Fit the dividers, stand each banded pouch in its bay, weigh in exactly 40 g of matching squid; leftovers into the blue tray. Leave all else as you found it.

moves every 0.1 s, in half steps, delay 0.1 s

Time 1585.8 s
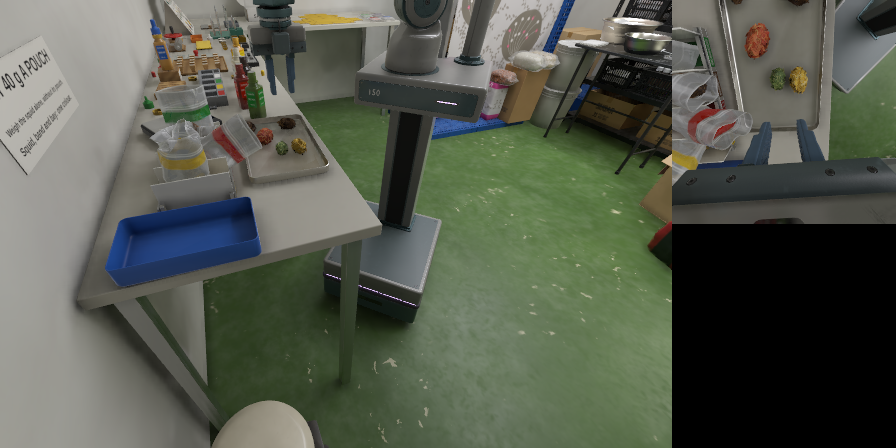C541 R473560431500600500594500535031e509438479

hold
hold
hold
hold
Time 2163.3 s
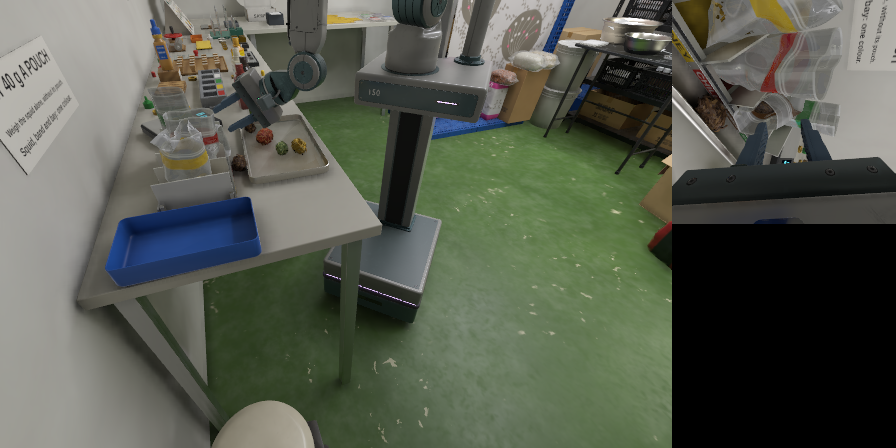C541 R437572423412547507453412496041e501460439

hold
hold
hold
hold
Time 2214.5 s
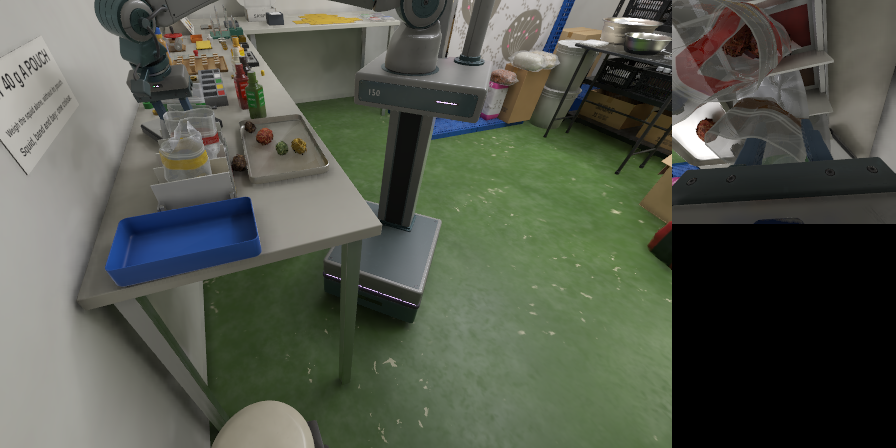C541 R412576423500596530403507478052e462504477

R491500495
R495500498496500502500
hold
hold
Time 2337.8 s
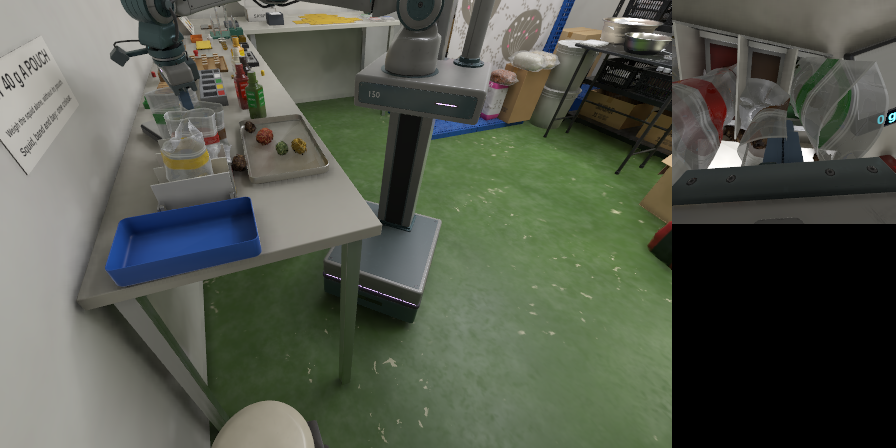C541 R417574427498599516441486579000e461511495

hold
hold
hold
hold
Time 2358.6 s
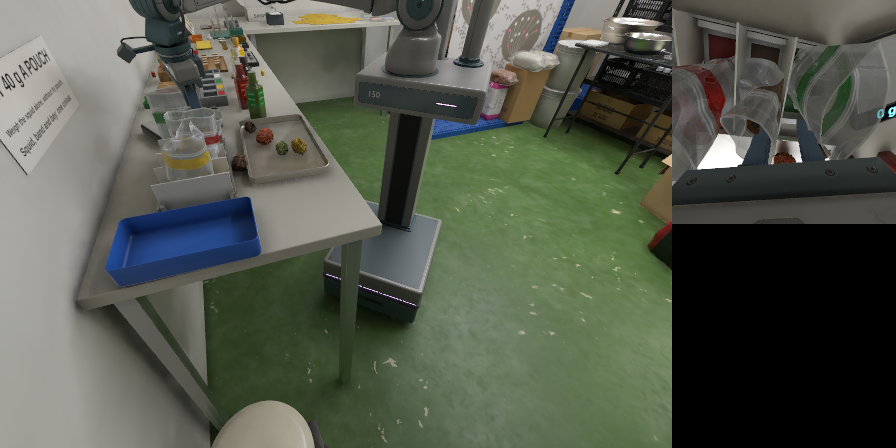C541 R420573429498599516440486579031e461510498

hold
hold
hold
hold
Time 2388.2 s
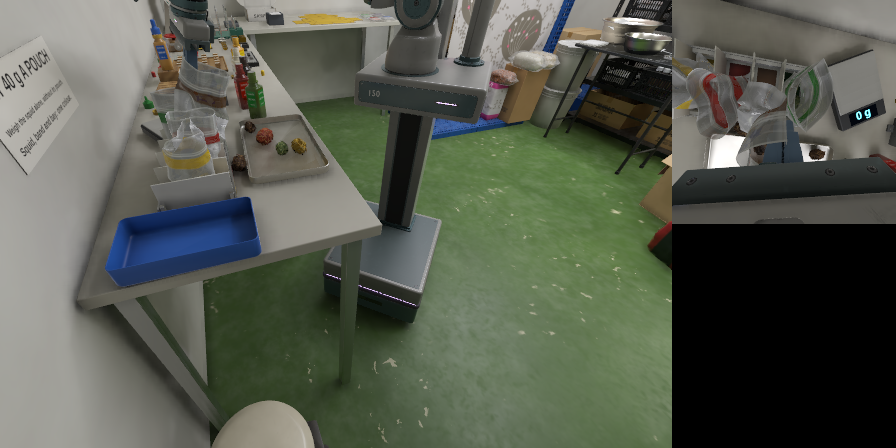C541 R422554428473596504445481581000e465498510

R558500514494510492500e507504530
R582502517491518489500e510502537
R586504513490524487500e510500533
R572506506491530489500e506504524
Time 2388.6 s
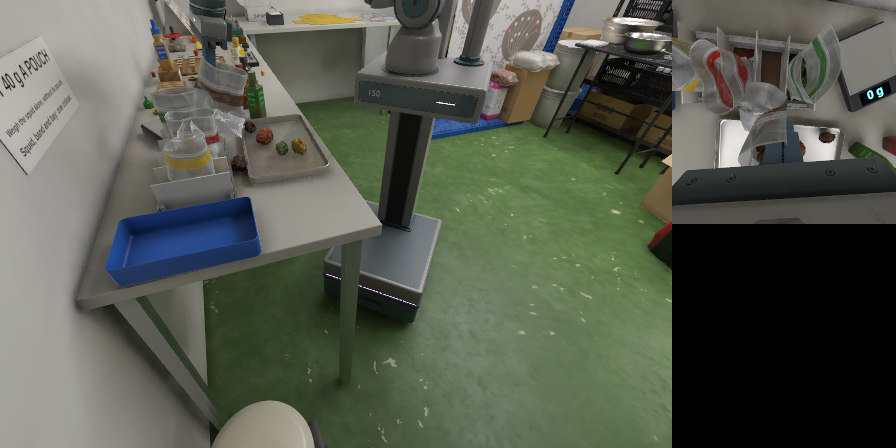C541 R434554431479598502451487586000e466498515

R555508502492534491500
R543508499492536492500
R541508495492536492500
R541508495492536492500
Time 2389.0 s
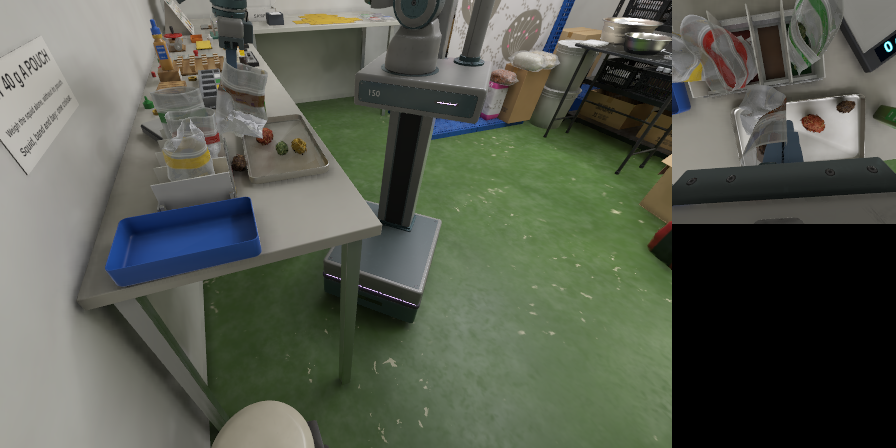C541 R446556432485599501473495596000e468498518

R542508497492536492500
R540506498492534492500e501508506
R542506497492534492500
R541508495492534492500
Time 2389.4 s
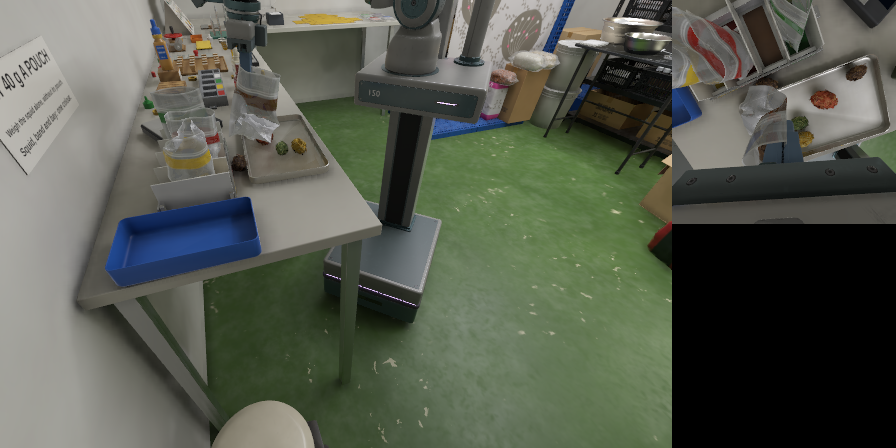C541 R454557431489599499497501600000e468498519

R538508497493532494500
R523504497496522495500
R511502500
R502500499
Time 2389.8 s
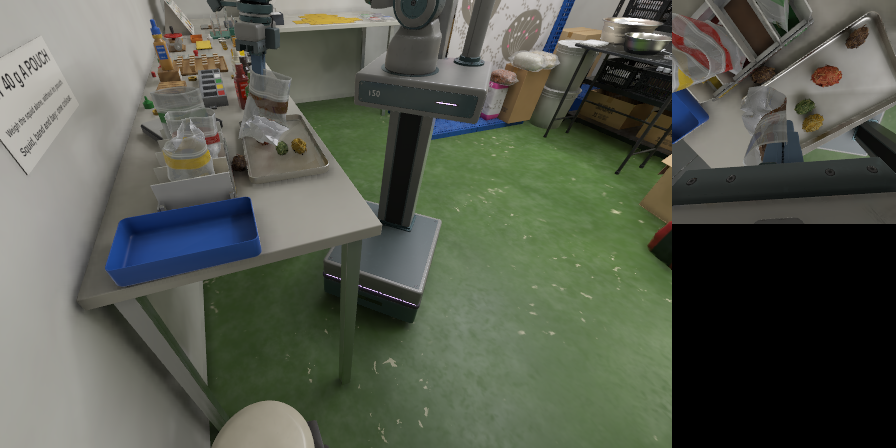C541 R460558431492600497516504599000e468498521

R500500500
hold
E506501
E526506
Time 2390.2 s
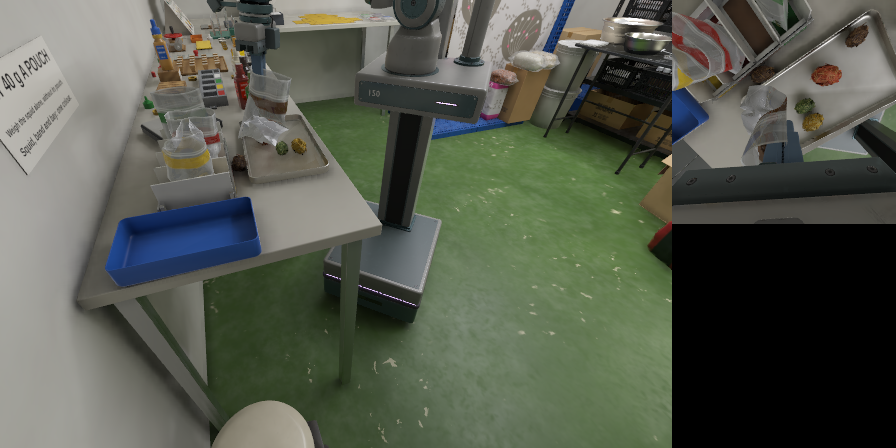C541 R460559431493600497516504599000e468498520

E558514
E592523
E615529
E621530
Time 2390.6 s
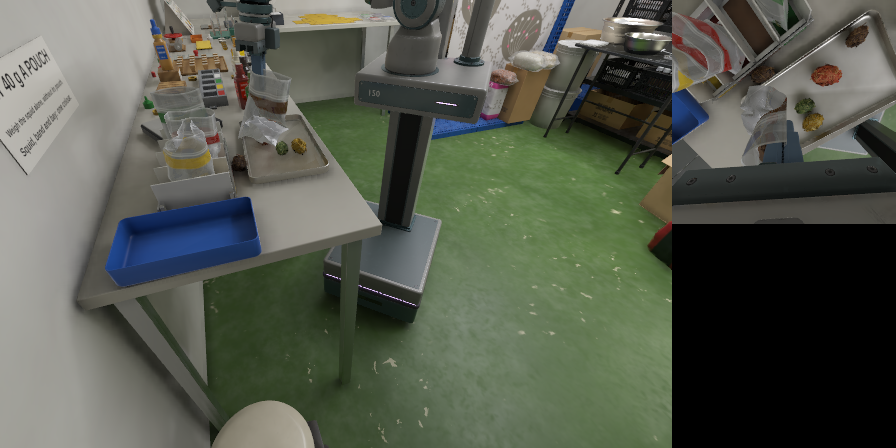C541 R460559431493600497516504599000e468498520

E607527
E577519
hold
hold
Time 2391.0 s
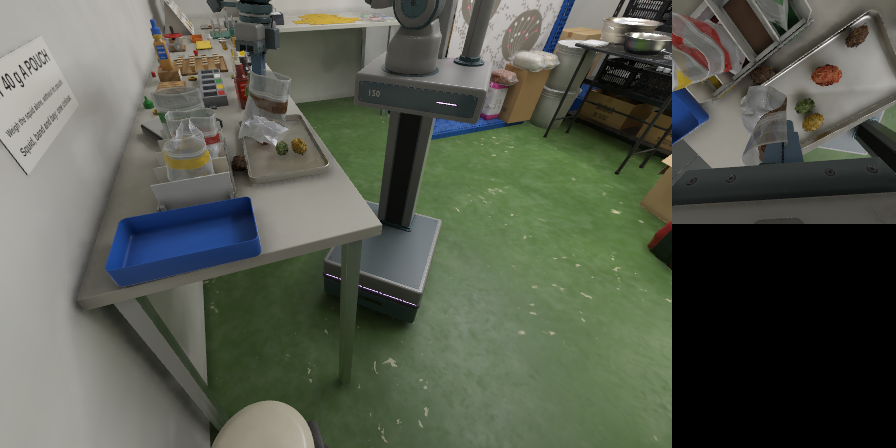C541 R460559431493600497516504599000e468498520

hold
hold
hold
hold
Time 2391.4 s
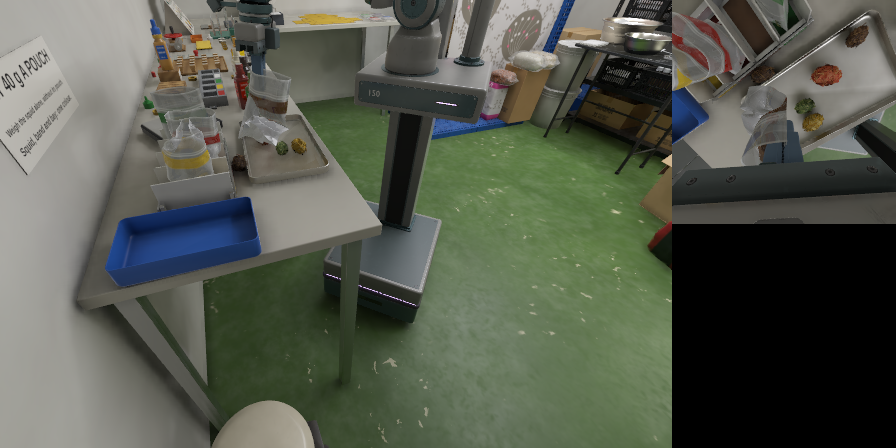C541 R460559431493600497516504599000e468498520

hold
hold
hold
hold
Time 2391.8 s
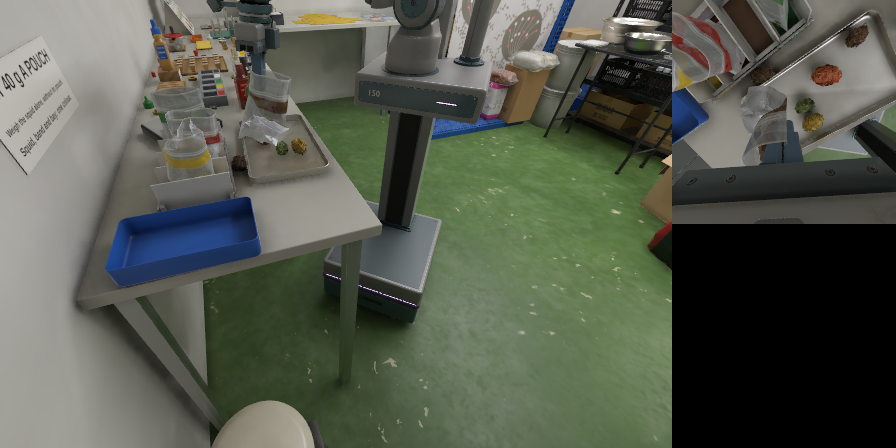C541 R460559431493600497516504599000e468498520

hold
hold
hold
hold
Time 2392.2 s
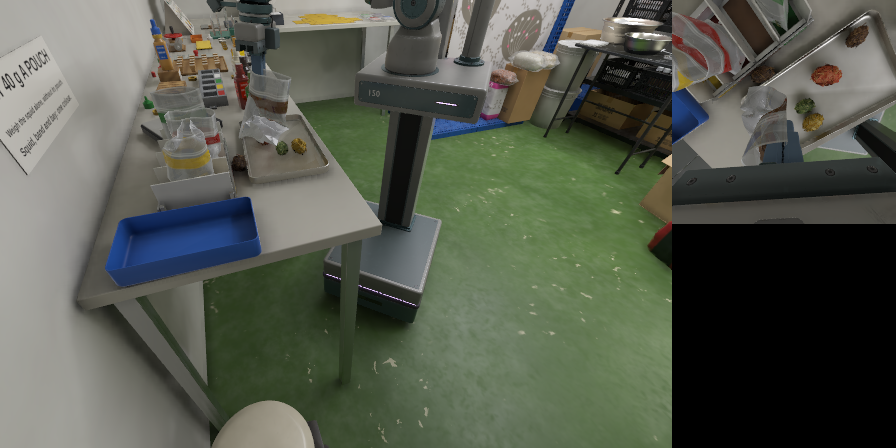C541 R460559431493600497516504599000e468498520

hold
hold
hold
hold
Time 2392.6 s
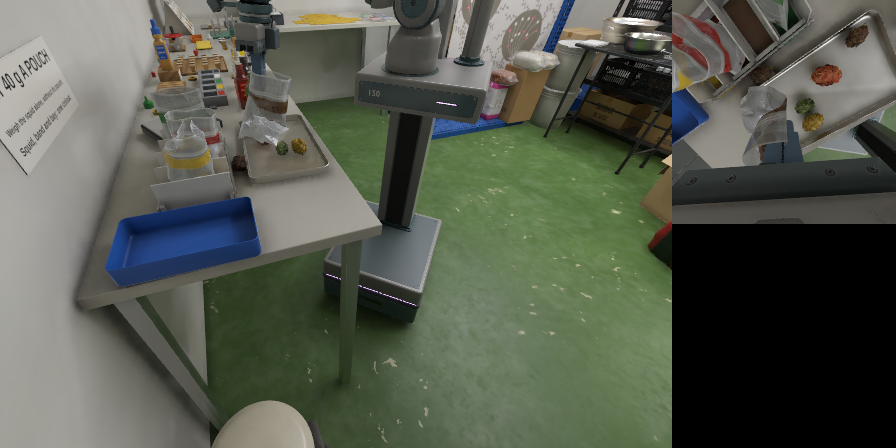C541 R460559431493600497516504599000e468498520

hold
hold
hold
hold
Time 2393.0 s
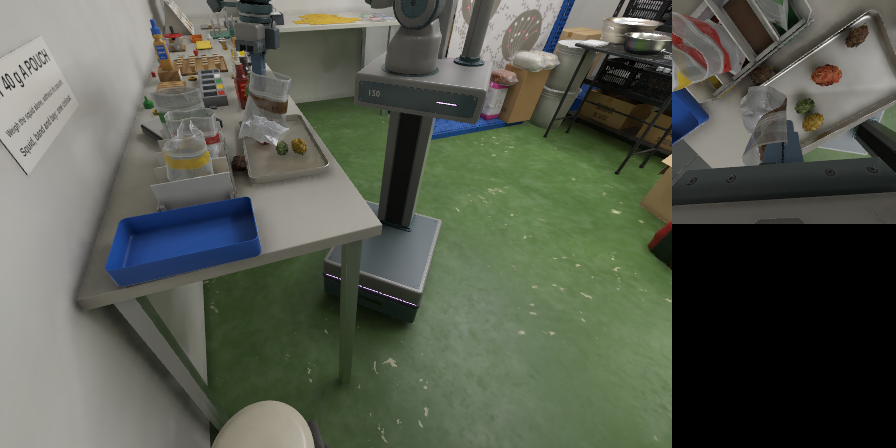C541 R460559431493600497516504599000e468498520

hold
hold
hold
hold
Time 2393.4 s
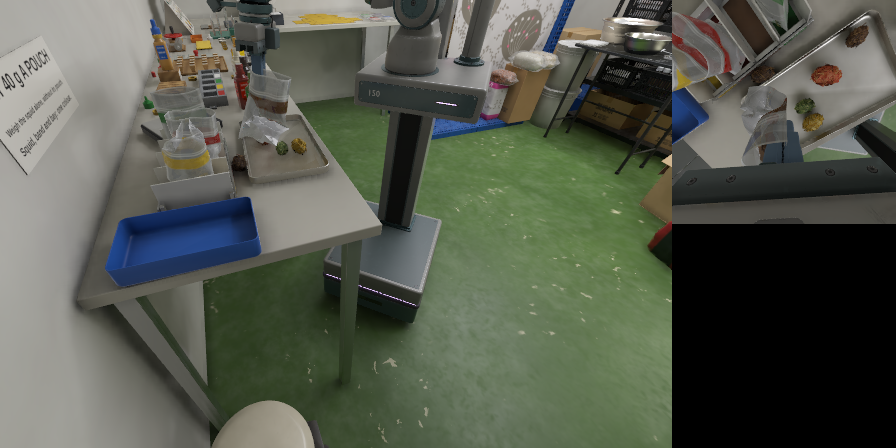C541 R460559431493600497516504599000e468498520

hold
hold
hold
hold
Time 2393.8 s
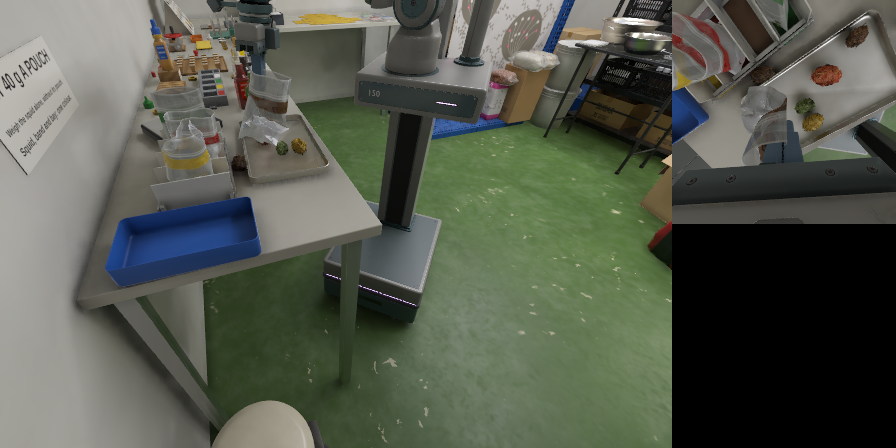C541 R460559431493600497516504599000e468498520

hold
hold
hold
hold
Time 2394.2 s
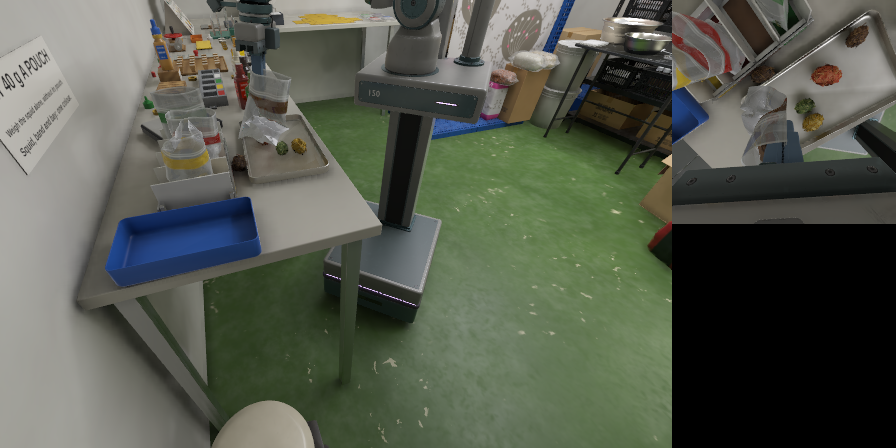C541 R460559431493600497516504599000e468498520

hold
hold
hold
hold
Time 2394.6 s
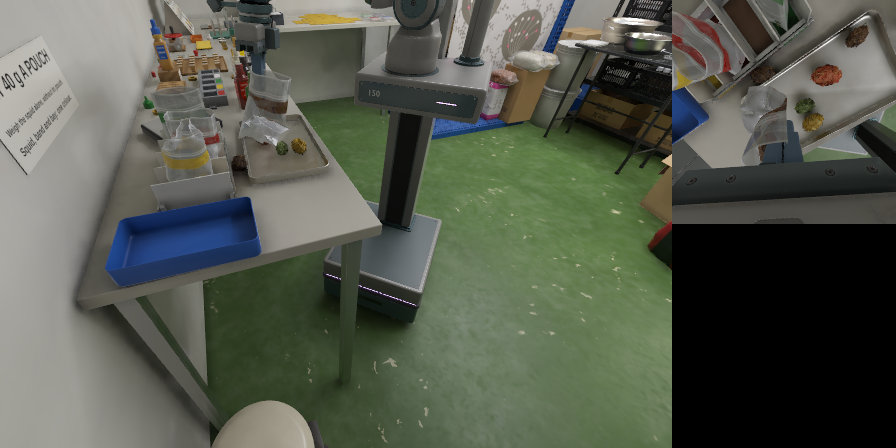C541 R460559431493600497516504599000e468498520

hold
hold
hold
hold
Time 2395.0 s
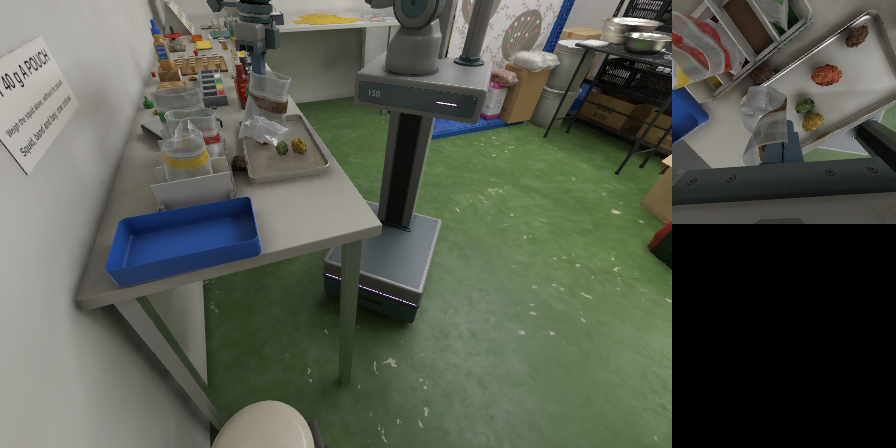C541 R460559431493600497516504599000e468498520

hold
hold
hold
hold
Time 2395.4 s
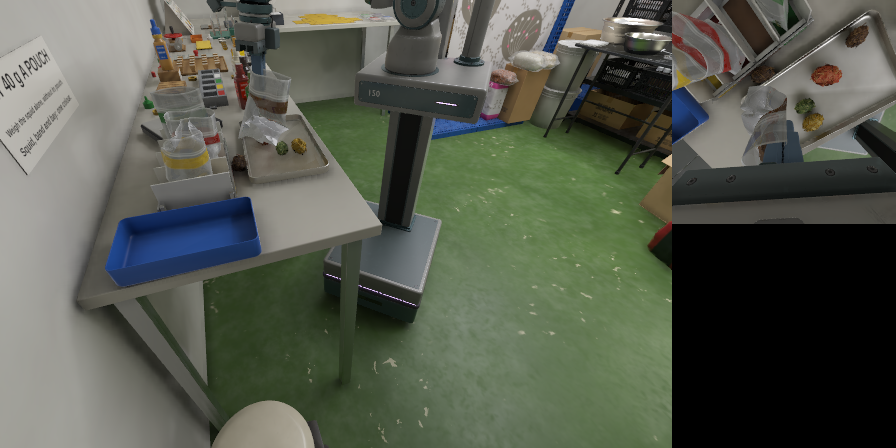C541 R460559431493600497516504599000e468498520

hold
hold
hold
hold
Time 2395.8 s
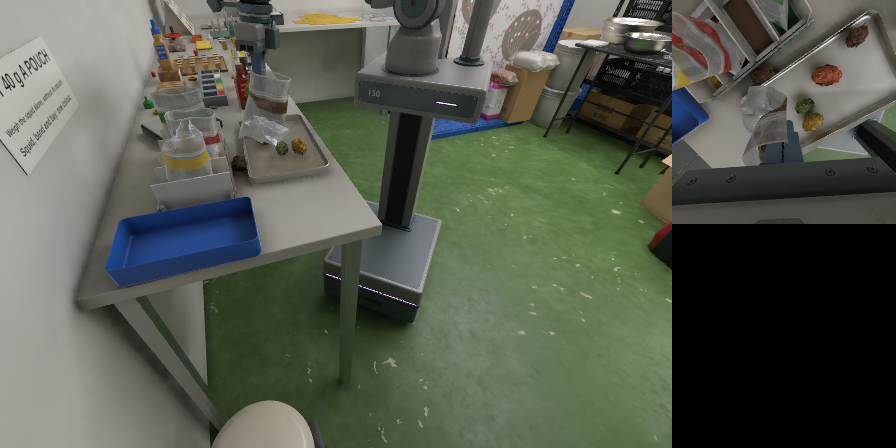C541 R460559431493600497516504599000e468498520

hold
hold
hold
hold
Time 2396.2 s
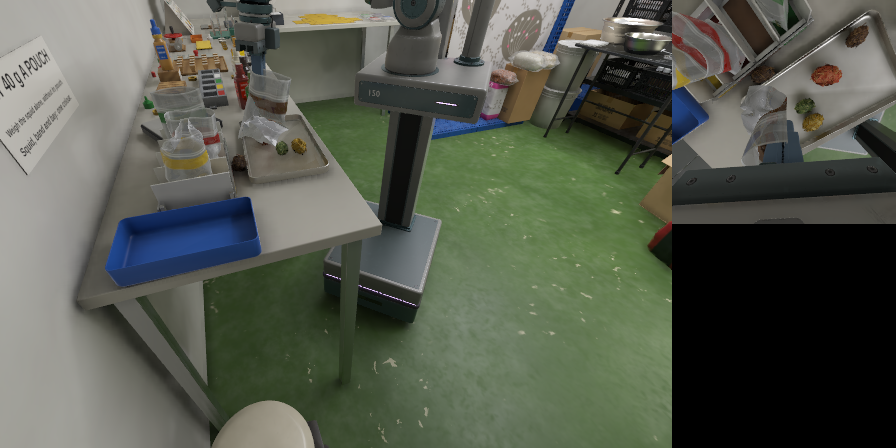C541 R460559431493600497516504599000e468498520

hold
hold
hold
hold
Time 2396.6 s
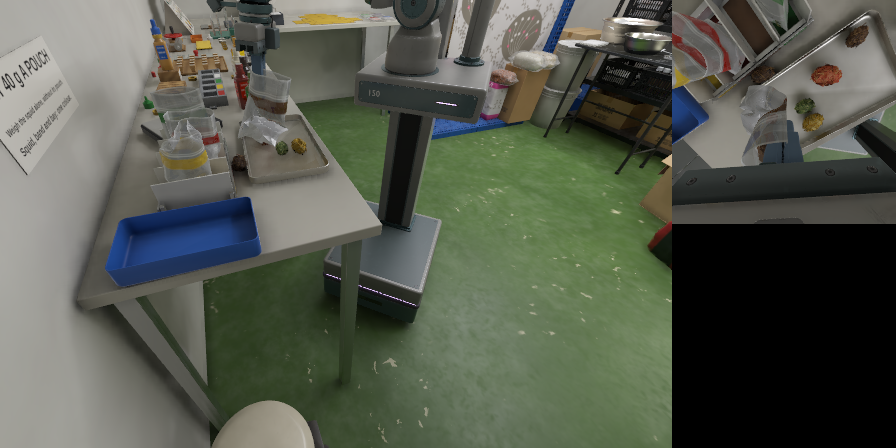C541 R460559431493600497516504599000e468498520

hold
hold
hold
hold
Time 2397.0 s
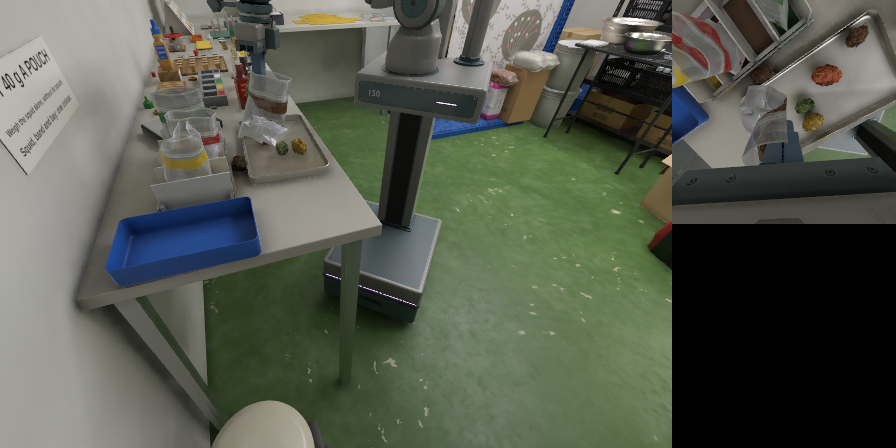C541 R460559431493600497516504599000e468498520

hold
hold
hold
hold
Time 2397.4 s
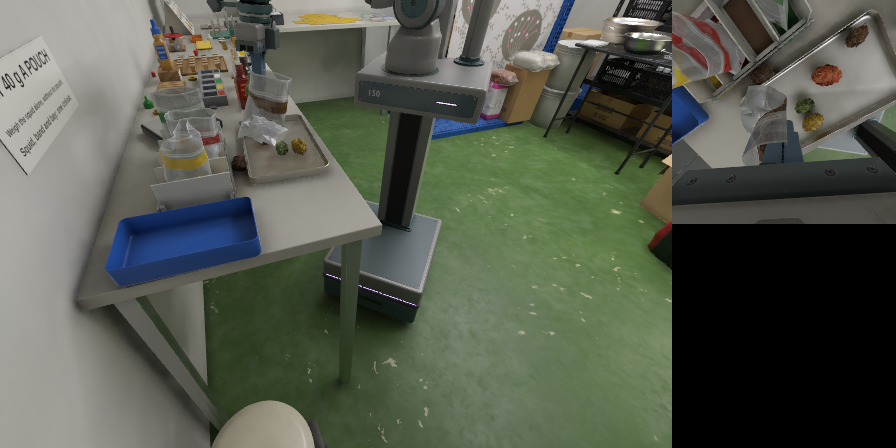C541 R460559431493600497516504599000e468498520

hold
hold
hold
hold
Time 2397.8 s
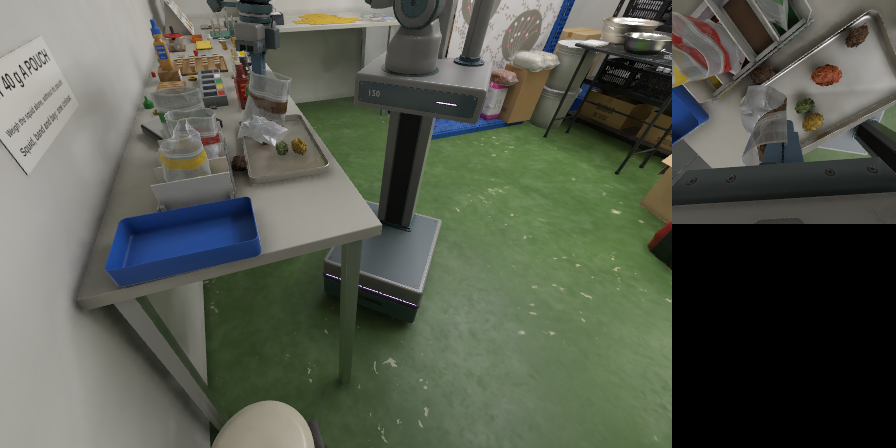C541 R460559431493600497516504599000e468498520

hold
hold
hold
hold
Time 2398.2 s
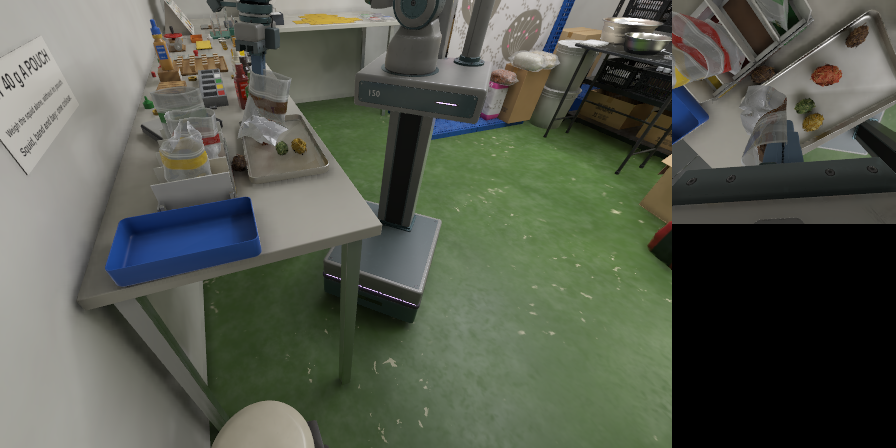C541 R460559431493600497516504599000e468498520

hold
hold
hold
hold
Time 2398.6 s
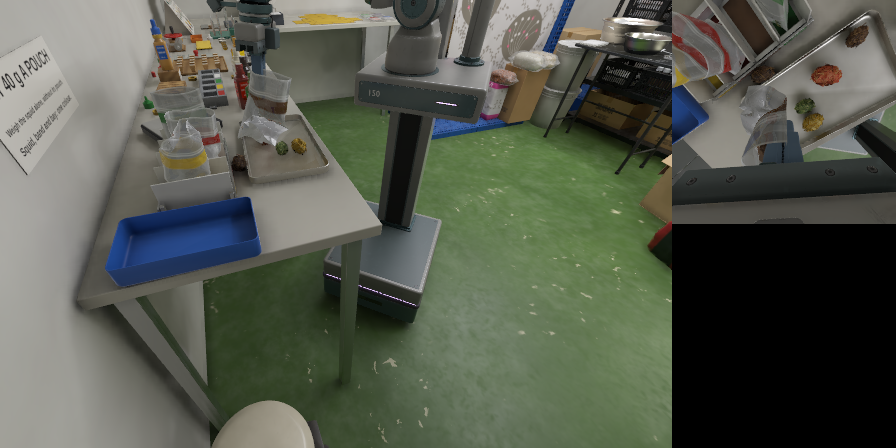C541 R460559431493600497516504599000e468498520

hold
hold
hold
hold
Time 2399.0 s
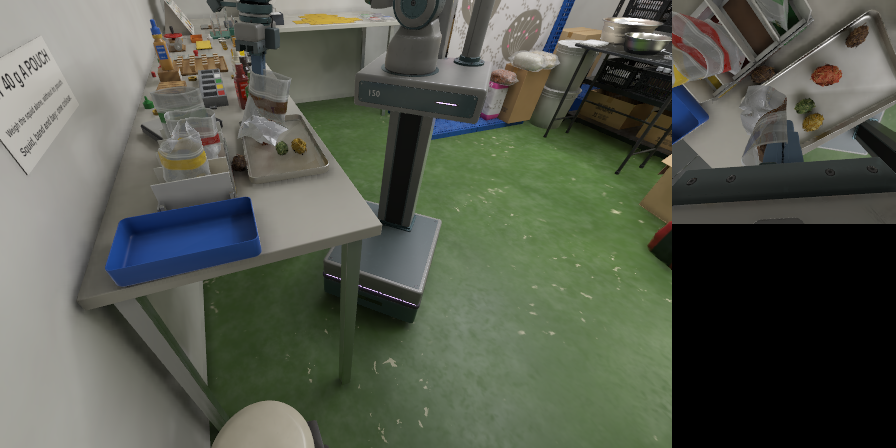C541 R460559431493600497516504599000e468498520

hold
hold
hold
hold
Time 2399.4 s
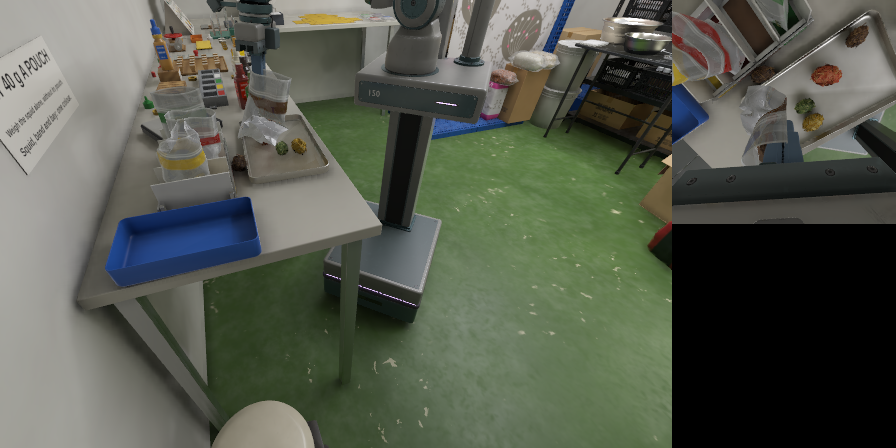C541 R460559431493600497516504599000e468498520

hold
hold
hold
hold
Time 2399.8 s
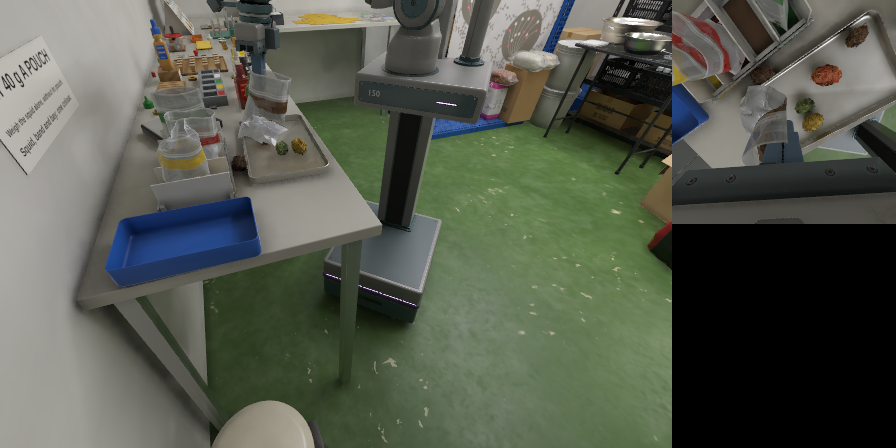C541 R460559431493600497516504599000e468498520

hold
hold
hold
hold
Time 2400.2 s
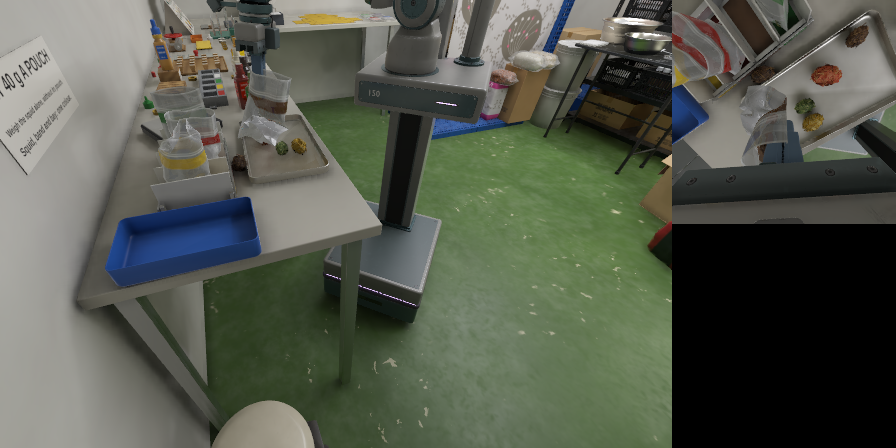C541 R460559431493600497516504599000e468498520

hold
hold
hold
hold
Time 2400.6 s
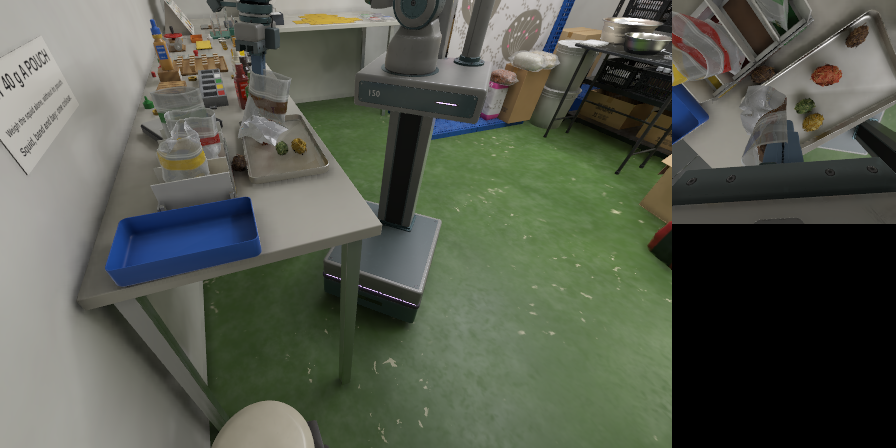C541 R460559431493600497516504599000e468498520

hold
hold
hold
hold
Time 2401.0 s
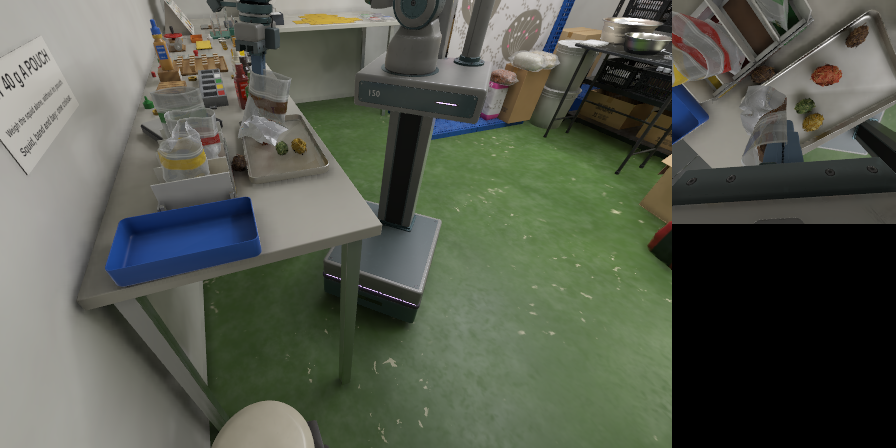C541 R460559431493600497516504599000e468498520

hold
hold
hold
hold
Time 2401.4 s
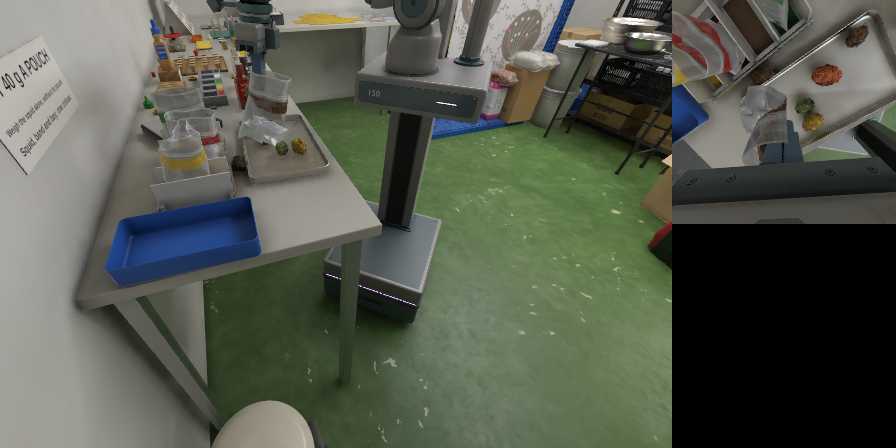C541 R460559431493600497516504599000e468498520

hold
hold
hold
hold
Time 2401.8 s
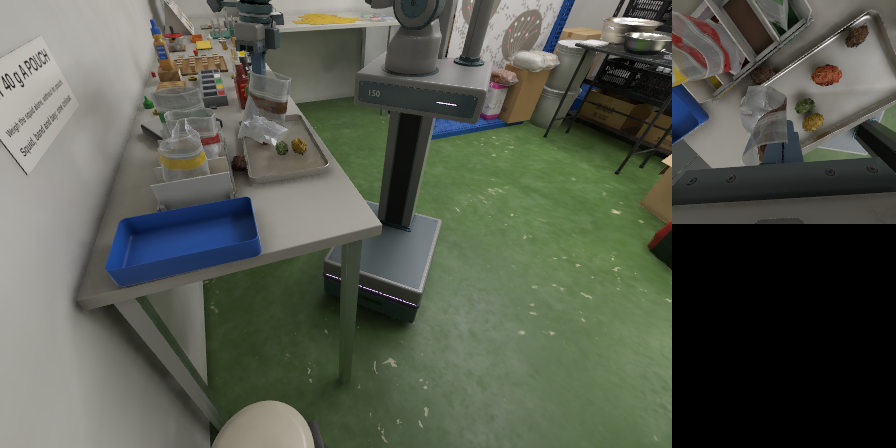C541 R460559431493600497516504599000e468498520

hold
hold
hold
hold
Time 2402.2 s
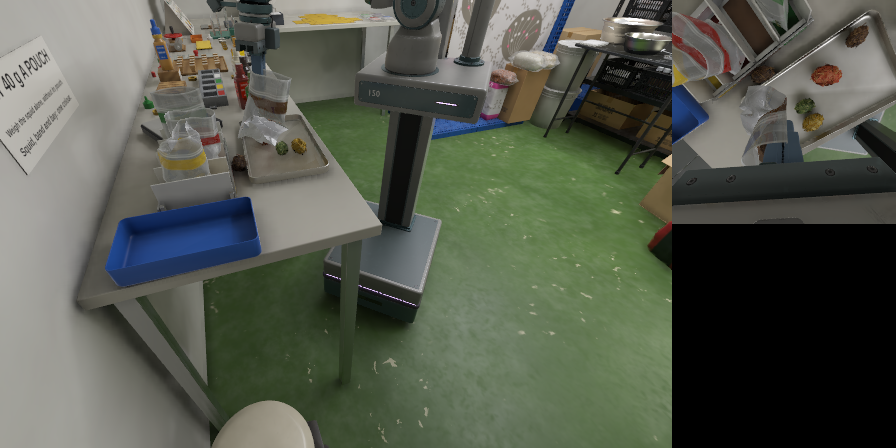C541 R460559431493600497516504599000e468498520

hold
hold
hold
hold
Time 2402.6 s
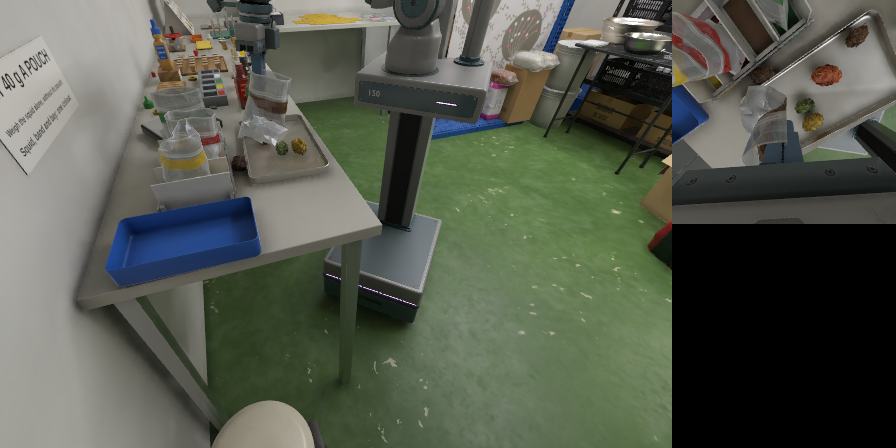C541 R460559431493600497516504599000e468498520

hold
hold
hold
hold
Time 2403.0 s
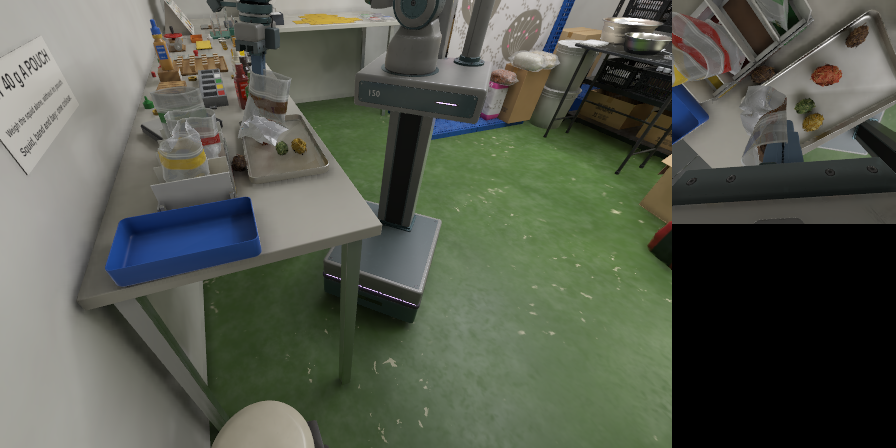C541 R460559431493600497516504599000e468498520

hold
hold
hold
hold
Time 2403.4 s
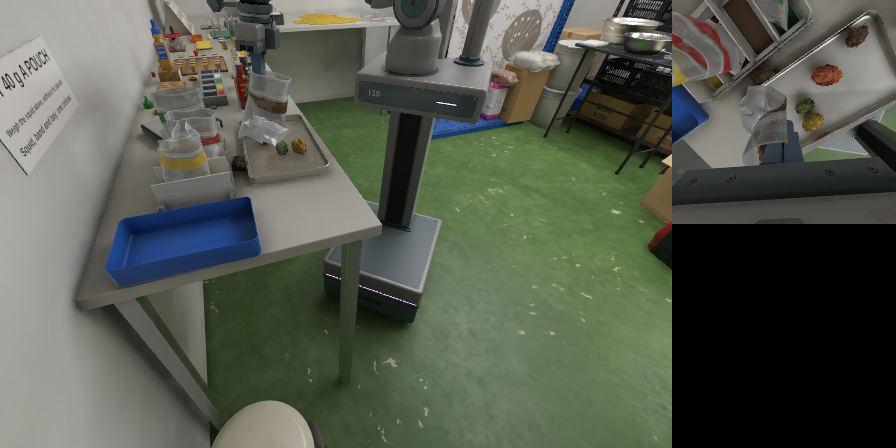C541 R460559431493600497516504599000e468498520

hold
hold
hold
hold
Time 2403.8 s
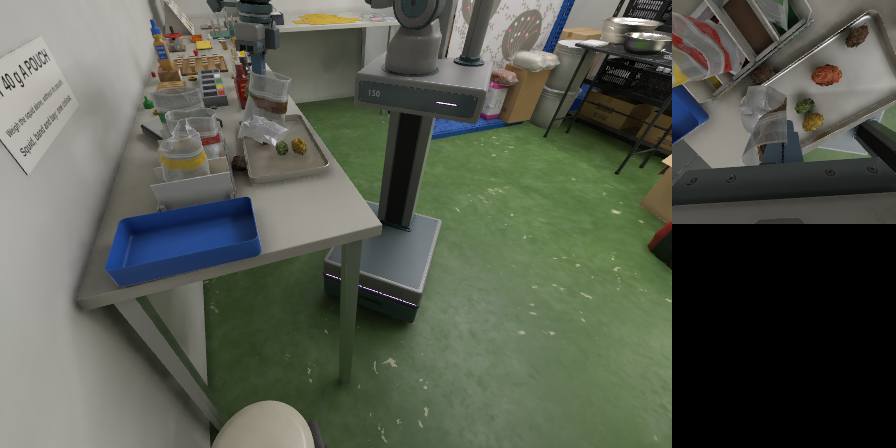C541 R460559431493600497516504599000e468498520

hold
hold
hold
hold
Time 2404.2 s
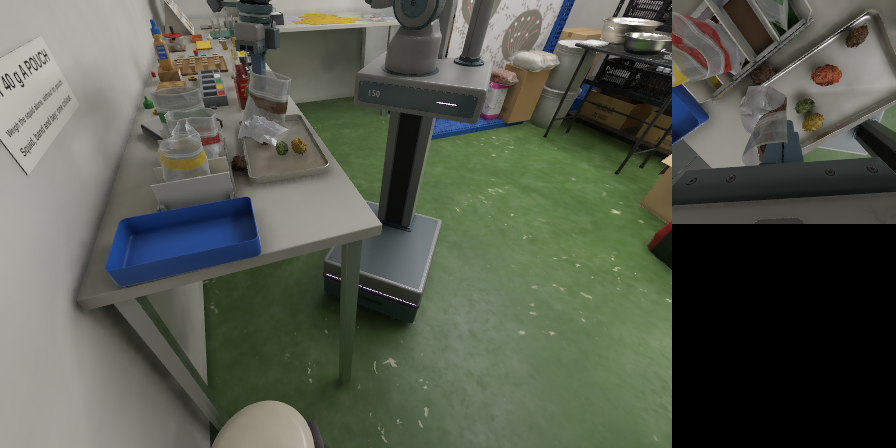C541 R460559431493600497516504599000e468498520

hold
hold
hold
hold
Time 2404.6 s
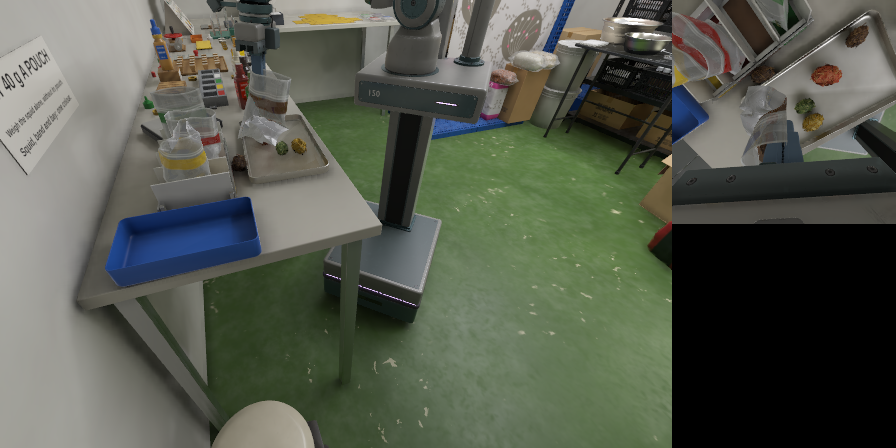C541 R460559431493600497516504599000e468498520

hold
hold
R513506479490490497500e494522498
R526512455483482495500e489538495
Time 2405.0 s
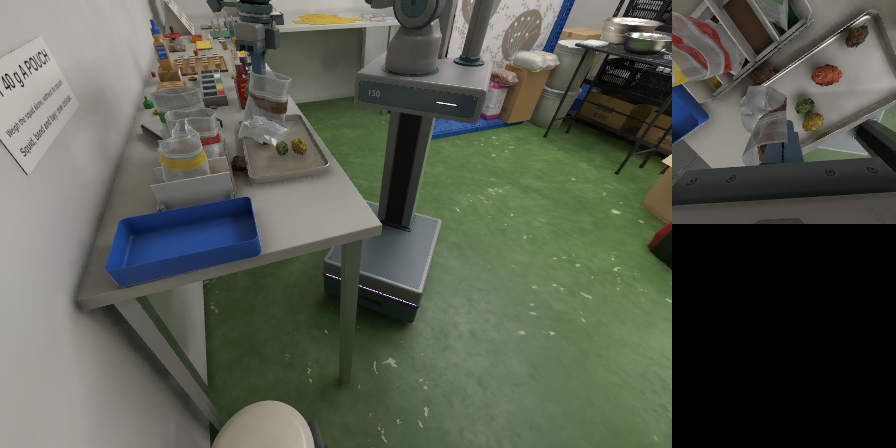C541 R460559430493600497516504599000e468498520

R534518441478476491500e486552492
R534518441478474491500
R534518441476474491500
R534518441475474493500
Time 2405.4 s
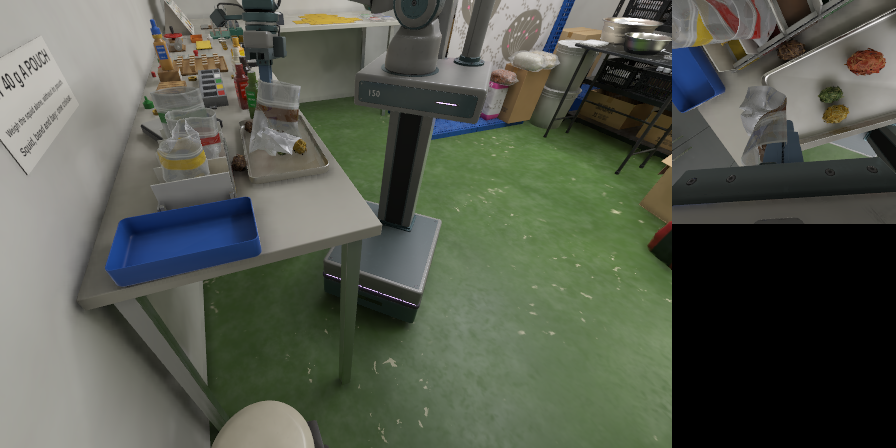C541 R467562419501598481500519598000e466507519

R533522445473478492500e493562496
R532528449471480493500e496574501
R528536454469484493500e502584509
R526540456466486494500
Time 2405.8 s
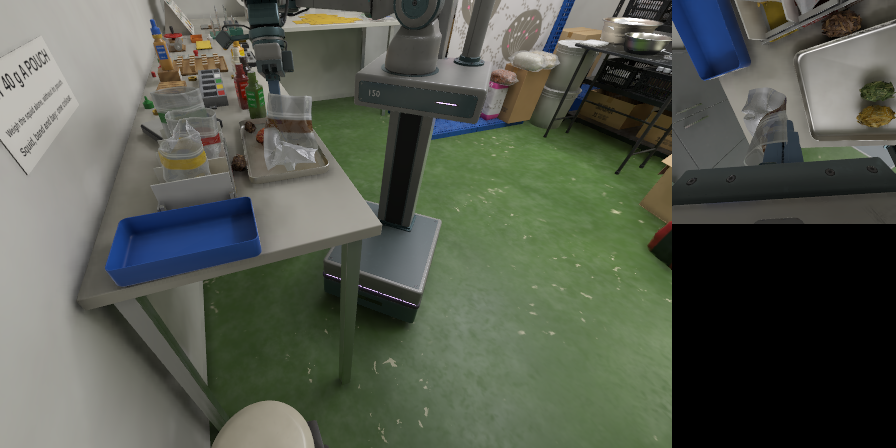C541 R474567408510592463486538592000e464519517

R525542457466486494500
R527540460466486494500
R524538461469486493500e515568506
R520534466473488494500e512544508
